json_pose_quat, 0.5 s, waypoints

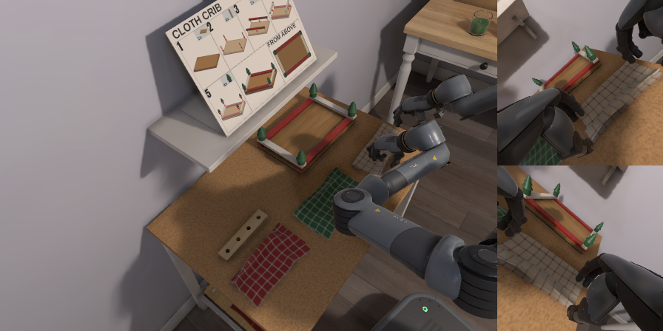R 554 -309 81, -5 -1 -100, 98 20 -5, 45, tips 16 16 123, 26 77 125, 6 77 124, -13 40 67. L 505 -126 80, -5 1 -100, -99 -11 4, 44, tips 17 -16 124, 26 -77 124, 6 -77 124, -13 -40 66. Base. Camera 106 648 1058, 54 -33 -77, -61 -79 -9
{"right": {"position": [0.554, -0.309, 0.081], "rotation": [0.016, -0.632, -0.775, 0.018], "gripper": 0.045, "thumb": [0.016, 0.016, 0.123], "index": [0.026, 0.077, 0.125], "middle": [0.006, 0.077, 0.124], "ring": [-0.013, 0.040, 0.067]}, "left": {"position": [0.505, -0.126, 0.080], "rotation": [0.011, 0.745, -0.667, -0.022], "gripper": 0.044, "thumb": [0.017, -0.016, 0.124], "index": [0.026, -0.077, 0.124], "middle": [0.006, -0.077, 0.124], "ring": [-0.013, -0.040, 0.066]}, "base": [0.000, 0.000, 0.000]}

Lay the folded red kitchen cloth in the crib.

{"right": {"position": [0.578, -0.306, 0.042], "rotation": [0.053, -0.630, -0.772, 0.065], "thumb": [0.017, 0.016, 0.123], "index": [0.026, 0.077, 0.124], "middle": [0.006, 0.078, 0.124]}, "left": {"position": [0.531, -0.123, 0.044], "rotation": [0.060, 0.749, -0.657, -0.062]}}
